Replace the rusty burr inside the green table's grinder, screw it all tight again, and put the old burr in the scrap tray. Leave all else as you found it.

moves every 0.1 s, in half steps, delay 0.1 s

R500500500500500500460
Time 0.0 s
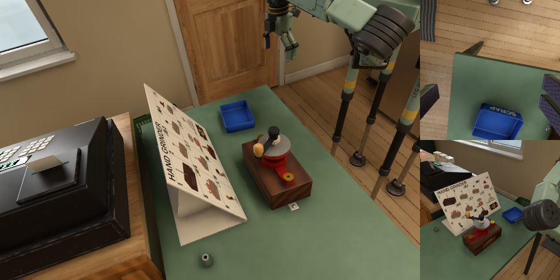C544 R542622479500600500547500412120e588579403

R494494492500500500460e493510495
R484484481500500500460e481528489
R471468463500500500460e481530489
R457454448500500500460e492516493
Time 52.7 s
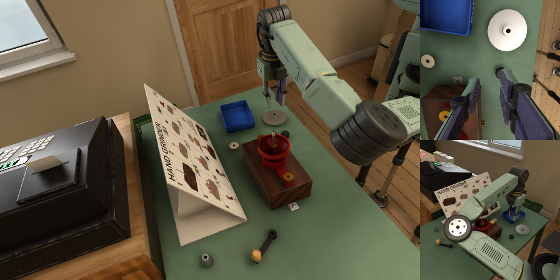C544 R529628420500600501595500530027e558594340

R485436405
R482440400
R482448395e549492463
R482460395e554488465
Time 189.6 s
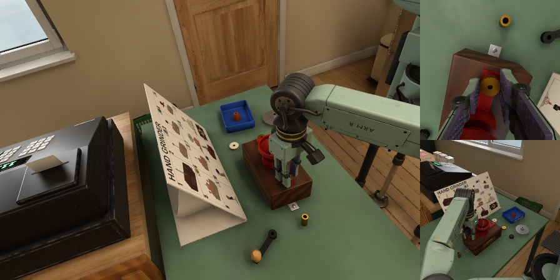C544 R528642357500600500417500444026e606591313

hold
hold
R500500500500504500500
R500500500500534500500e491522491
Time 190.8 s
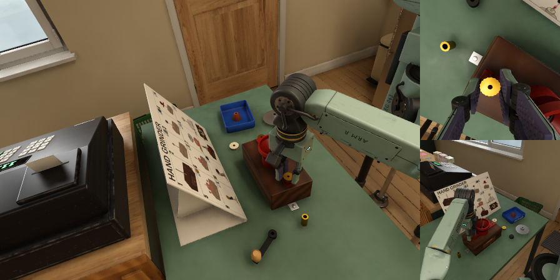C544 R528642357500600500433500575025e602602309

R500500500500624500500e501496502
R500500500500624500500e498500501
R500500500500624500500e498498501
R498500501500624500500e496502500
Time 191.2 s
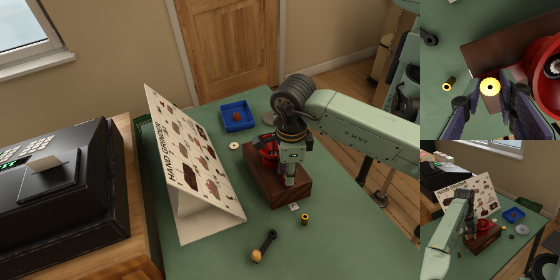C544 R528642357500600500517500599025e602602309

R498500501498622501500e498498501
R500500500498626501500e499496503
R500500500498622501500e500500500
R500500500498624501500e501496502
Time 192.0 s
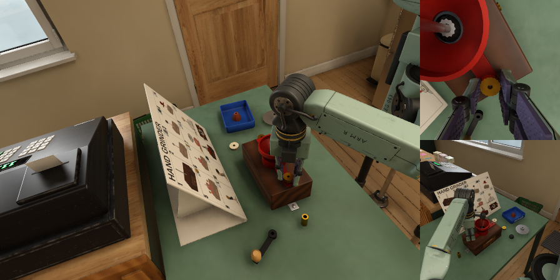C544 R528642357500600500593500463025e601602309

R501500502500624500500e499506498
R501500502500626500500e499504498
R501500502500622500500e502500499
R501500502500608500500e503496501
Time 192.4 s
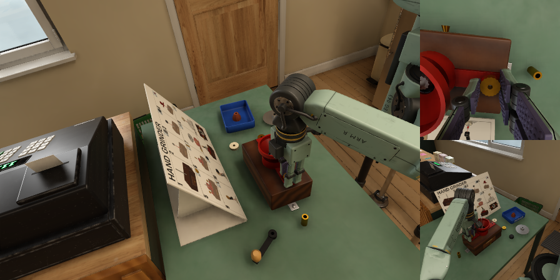C544 R528642357500600500529500404025e601603309

R501500502500590500500
R501500502500554500500
hold
hold
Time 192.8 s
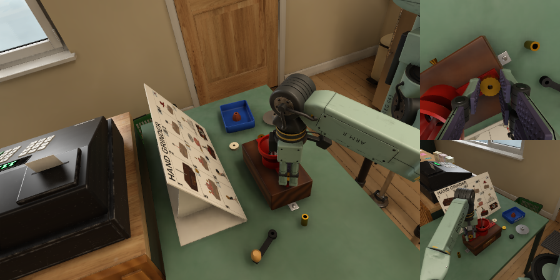C544 R528642357500600500477500403025e601604309

R500498500500500500500
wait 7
R500498500500500500514
R500498500500500500508
hold
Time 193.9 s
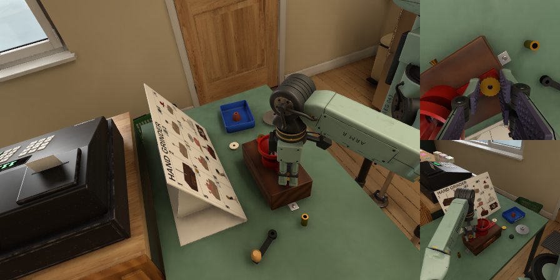C544 R528642357500600500476500403026e600604309

hold
R500500500500482500500
R500500500500448500500
R501500497500414500500e520462508
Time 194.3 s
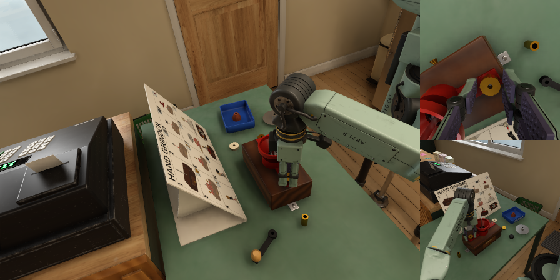C544 R528642357500600500480500402033e601604309

R501500497500392500500
R502500499500380500500
R500498500501376502500e511476508
R500498500501378502500e503496501
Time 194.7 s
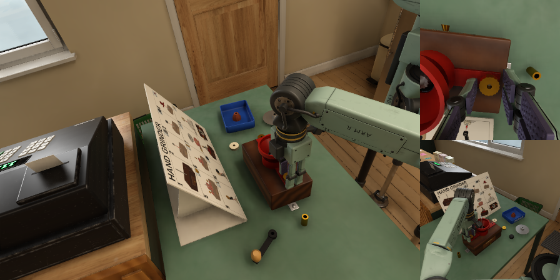C544 R528642357500600500551500414033e604595311

R500500500503378501500e503496501
R500500500502374499500e501498502
R500500500500374500500e498502501
R500500500500376500500e498502501
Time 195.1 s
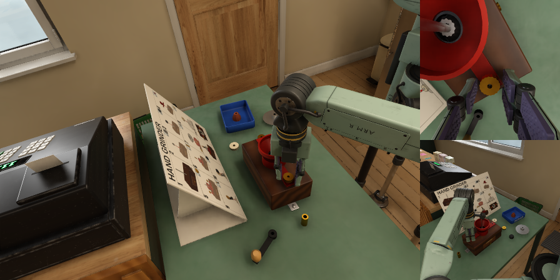C544 R528642357500600500599500485033e605593312

R500500500500378500500e499502498
R499500498500378500500e500498500
R500500500500376500500e500500500
R500500500500378500500e500502500
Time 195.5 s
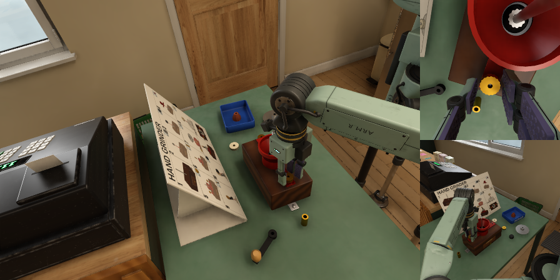C544 R528642357500600500573500568033e605594312

R500500500500376500500e502498499
R500500500500378500500e499502498
R502500499500378500500e502500499
R500500500500376500500e503498501
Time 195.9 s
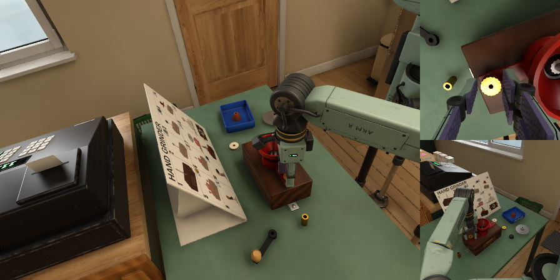C544 R528642356500600500494500600033e605594312

R500500500500374500500e499504498
R501500502500376500500e502500499
R500500500500376500500e502500499
R500500500500376500500e499506498
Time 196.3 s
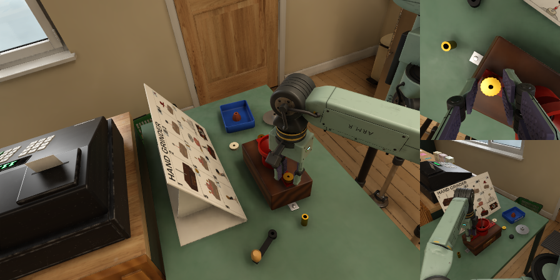C544 R528642357500600500418500558033e605594312

R500500500500378500500e504494503
R498500501500384500500e503494501
R499498503500396500500e501492502
R499500503500426500500
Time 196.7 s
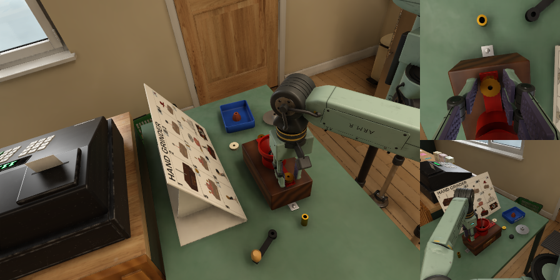C544 R528642357500600500403500474033e605593312

R500502500500464500500
hold
R500500500
hold
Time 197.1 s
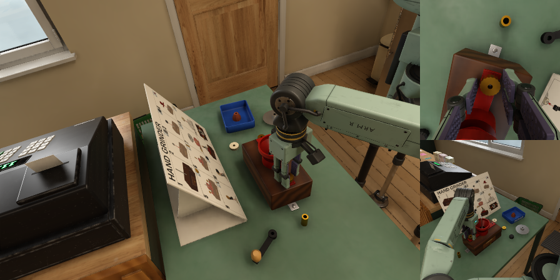C544 R528642357500600500417500444033e606591313

R500500500500502500467
R500500500
R500500500500500500500
hold
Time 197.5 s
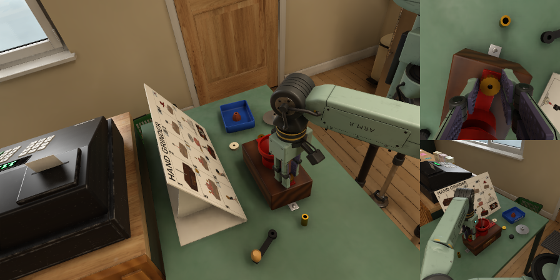C544 R528642357500600500417500444027e606591312

hold
hold
hold
hold
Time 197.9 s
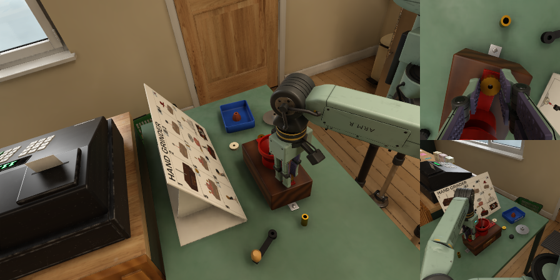C544 R528642357500600500417500444025e606591312

R500500500500514500500
R500500500500540500500
R500500500500570500500
R500500500500600500500e480550483
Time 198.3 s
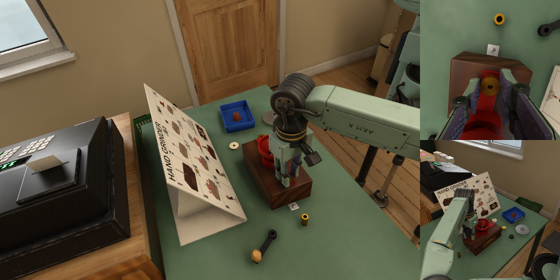C544 R528642357500600500408500461025e605593312

R500500500500618500500
R500500500500624500500e487534491
R500500500500622500500e494516496
R500500500500622500500e500500500
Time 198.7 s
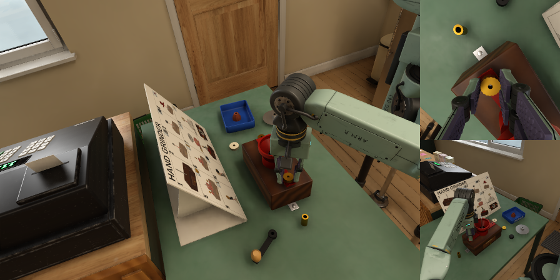C544 R528642357500600500409500542025e602602309

R500500500500622500500e500500500
R500500500500622500500e501496502
R498500501500626500500e500500500
R498500501500624500500e497504499
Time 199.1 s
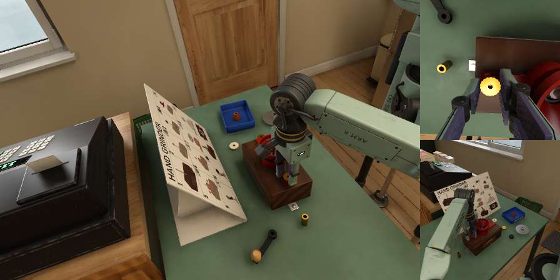C544 R528642357500600500475500597025e601602309

R500500500500626500500e501496502
R500500500500626500500e498500501
R500500500500626500500e500498500
R501500502500624500500e500500500
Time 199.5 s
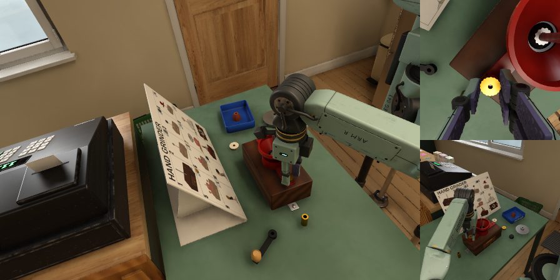C544 R528642357500600500559500581025e601602309

R501500502500614500500e503494501
R500500500500590500500
R500500500500560500500
R500500500500532500500
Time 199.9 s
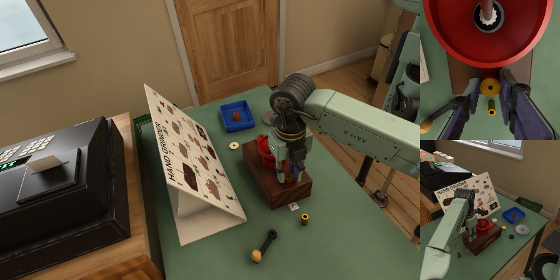C544 R528642357500600500598500521025e601602309

R500500500
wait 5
R500502500
hold
hold
R500502500500500500514
R500502500500500500509
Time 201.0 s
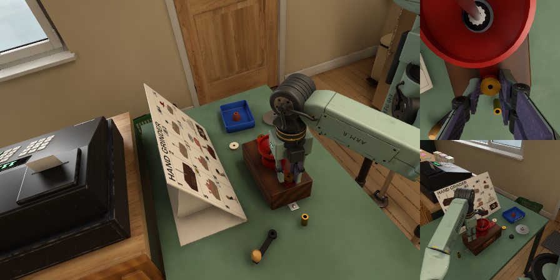C544 R528642357500600500599500514025e601604309

hold
hold
R501488502
R501470502
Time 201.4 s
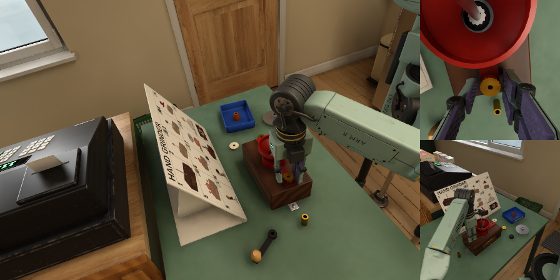C544 R528642357500600500599500514034e601604309

R506444508
R515420522500498500500
R526416548500496500500
R534432574500494500500
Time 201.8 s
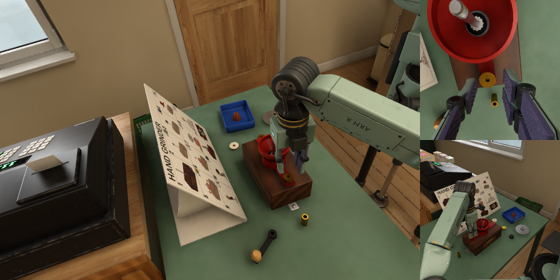C544 R529631359500600500599500514034e600598311

R536460596499494498500
R528488607499494498500
R513512614500494500500
R495534612502492499500e427492533
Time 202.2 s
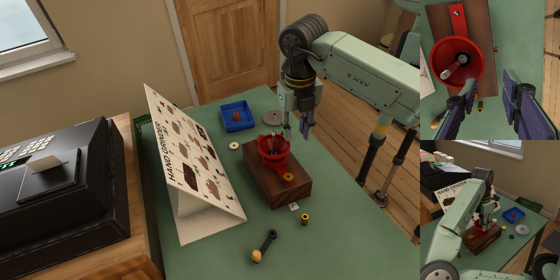C544 R536622377500600499598500518034e597588317

R480548605502492499500e400524533
R466560599502492499500e393536537
R456564588503492501500e409524542
R448570579503492501500e418520547
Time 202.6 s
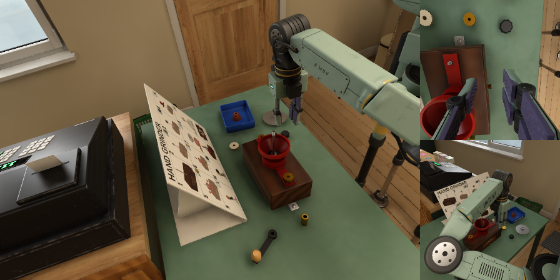C544 R533630399500600499597500524034e579589325

R444576568e416548541
R442582555501496502500e423558538
R450580543501496502500
R468562525501496502500
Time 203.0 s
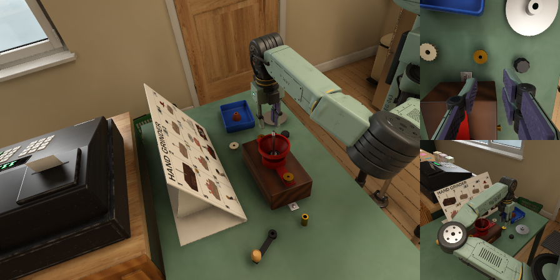C544 R521646414501600499596500528034e561597334

R485542510
hold
R497506499
hold
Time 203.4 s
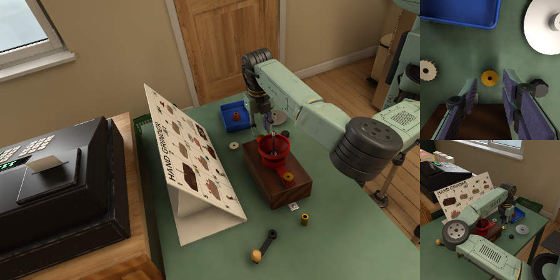C544 R517655417500600499595500530034e557601336

R500500500
R500508500500500500510
R500524500
R500536500
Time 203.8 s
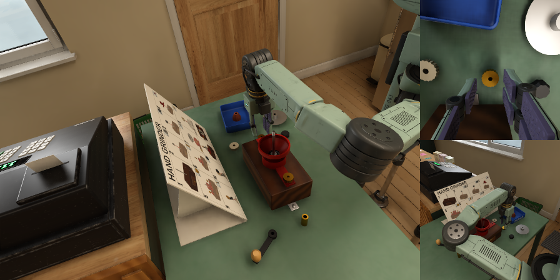C544 R517656417500600500595500530037e557601336

R500534500
R500524500
hold
hold
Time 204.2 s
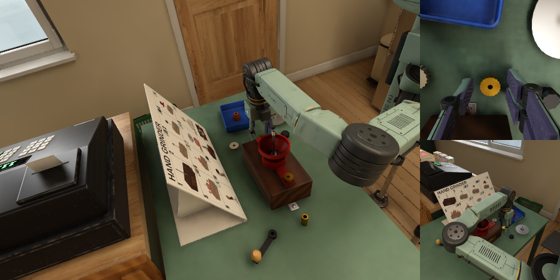C544 R517662417500600499595500530044e556604336

hold
R500500500500500500460
R500500500500500500460
R500500500500500500460
R500500500500500500463
